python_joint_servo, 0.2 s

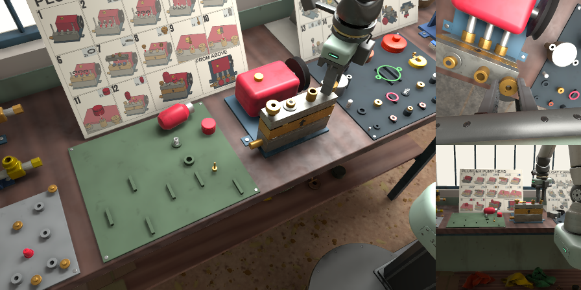R joints 53 12 -22 129 7 40 163, 144 -355 128, 0 0 -100, -89 -45 0, 26. Torso joints 532. Camera 587 5 621, -28 -53 -80, -89 45 1
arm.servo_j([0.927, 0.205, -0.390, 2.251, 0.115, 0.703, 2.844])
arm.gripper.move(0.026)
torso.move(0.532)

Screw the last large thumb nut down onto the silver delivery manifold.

arm.servo_j([0.944, 0.204, -0.371, 2.252, 0.109, 0.702, 2.719])
arm.gripper.move(0.036)
